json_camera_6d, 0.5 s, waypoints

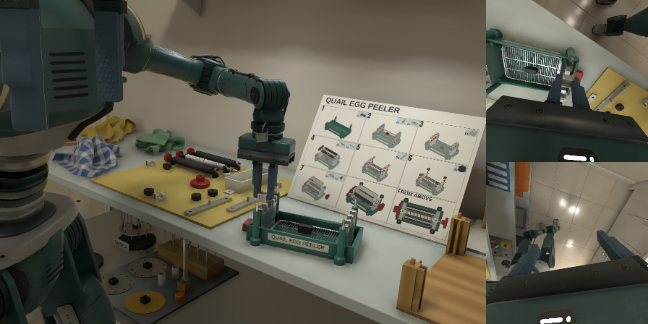R -125 -49 359, -4 96 28, -16 27 -95, 110. L 45 65 1014, -4 96 28, -92 -15 37, 19. Base. Camera 1304, 4 -96 -28
{"right": {"position": [-0.125, -0.049, 0.359], "rotation": [0.987, 0.083, -0.139, -0.157, 0.273, -0.949], "gripper": 0.110}, "left": {"position": [0.045, 0.065, 1.014], "rotation": [-0.398, 0.243, -0.885, -0.916, -0.150, 0.371], "gripper": 0.019}, "base": [0.000, 0.000, 0.000]}

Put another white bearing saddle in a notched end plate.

{"right": {"position": [-0.125, -0.048, 0.359], "rotation": [0.987, 0.084, -0.139, -0.157, 0.274, -0.949], "gripper": 0.110}, "left": {"position": [0.043, 0.069, 1.016], "rotation": [-0.402, 0.243, -0.883, -0.915, -0.150, 0.375], "gripper": 0.000}, "base": [0.000, 0.000, 0.000]}
